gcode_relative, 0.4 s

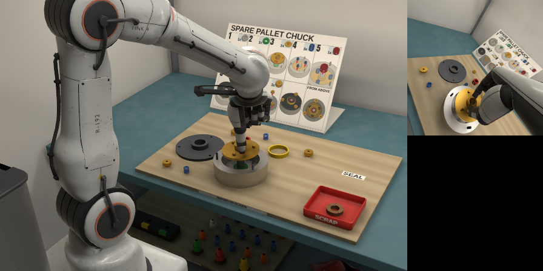R 553 -38 112, 0 0 -100, 88 47 0, 11, tips 21 44 176, 22 90 178, 10 64 89, -14 61 80, -31 59 72. Base. Camera -450 -595 776, 72 49 -49, 53 -85 -6

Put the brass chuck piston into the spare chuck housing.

G91 G1 X-0.1 Y-0.1 Z-5.2 A0.0 B0.1 C-1.1 S0.0
